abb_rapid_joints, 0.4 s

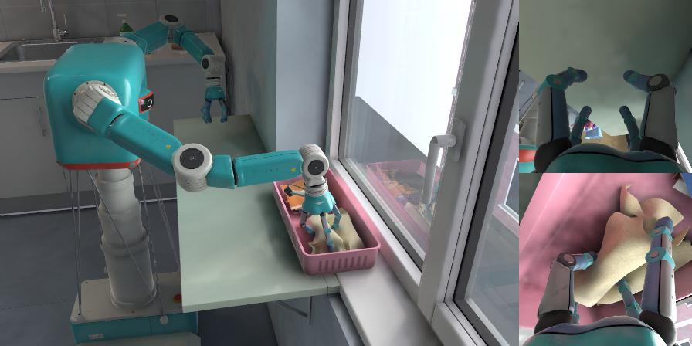R joints 55 48 -29 50 58 -84 -1, 609 -476 38, 17 1 -99, 99 4 17, 37, tips 0 -24 123, 83 0 119, 0 26 124, -77 0 121. L joints 75 80 -84 125 -81 54 87, 371 246 89, -1 -35 -94, 85 49 -19, 69, tips 0 41 123, 42 0 123, 0 -41 123, -41 0 123. Torso joints 388. Base. Camera 305 -1492 768, 12 88 -47, 99 -14 -1
T_ROB_R: MoveAbsJ [55.0,47.6,-28.7,49.7,58.1,-84.5,-0.8], vmax, fine, tool0;
T_ROB_R: g_MoveTo 37.1;
T_ROB_R: Set_thumb [0.0,-24.1,123.2];
T_ROB_R: Set_index [83.1,0.0,118.8];
T_ROB_R: Set_middle [0.0,26.4,123.6];
T_ROB_R: Set_ring [-77.3,0.0,121.1];
T_ROB_L: MoveAbsJ [75.3,80.5,-84.1,124.9,-81.0,54.3,86.9], vmax, fine, tool0;
T_ROB_L: g_MoveTo 69.3;
T_ROB_L: Set_thumb [0.0,41.3,122.8];
T_ROB_L: Set_index [41.6,0.0,122.8];
T_ROB_L: Set_middle [0.0,-41.4,122.8];
T_ROB_L: Set_ring [-41.4,0.0,123.1];
Set_torso [388.3];
Set_base [0.0,0.0,0.0];

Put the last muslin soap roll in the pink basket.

T_ROB_R: MoveAbsJ [54.4,47.4,-28.9,49.9,58.0,-84.4,-0.7], vmax, fine, tool0;
T_ROB_R: g_MoveTo 22.3;
T_ROB_R: Set_thumb [0.0,-5.4,114.4];
T_ROB_R: Set_index [84.8,0.0,117.4];
T_ROB_R: Set_middle [0.0,-1.4,110.0];
T_ROB_R: Set_ring [-75.1,0.0,122.1];
T_ROB_L: g_MoveTo 69.6;
T_ROB_L: Set_thumb [0.0,41.5,122.9];
T_ROB_L: Set_index [41.9,0.0,122.9];
T_ROB_L: Set_middle [0.0,-41.6,122.7];
T_ROB_L: Set_ring [-41.7,0.0,123.1];
